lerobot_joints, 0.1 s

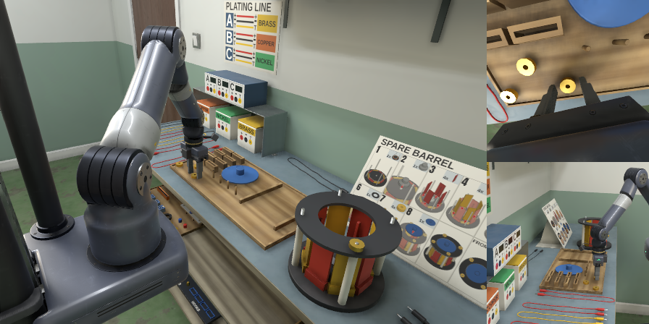R joints -44 60 74 0 45 37, 434 364 32, 0 0 -100, 12 -99 0, 45. Torso joints 569. Base. Camera -73 -557 605, 56 70 -45, 79 -61 4
{"j1.pos": -44.1, "j2.pos": 59.8, "j3.pos": 74.5, "j4.pos": 0.1, "j5.pos": 45.4, "j6.pos": 36.9, "grip.pos": 41, "t1.pos": 568.6, "forward.pos": 0.0, "left.pos": 0.0, "turn_left.pos": 0.0}

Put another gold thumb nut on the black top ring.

{"j1.pos": -44.1, "j2.pos": 60.6, "j3.pos": 74.5, "j4.pos": 0.1, "j5.pos": 44.6, "j6.pos": 36.9, "grip.pos": 41, "t1.pos": 568.7, "forward.pos": 0.0, "left.pos": -0.1, "turn_left.pos": 0.0}
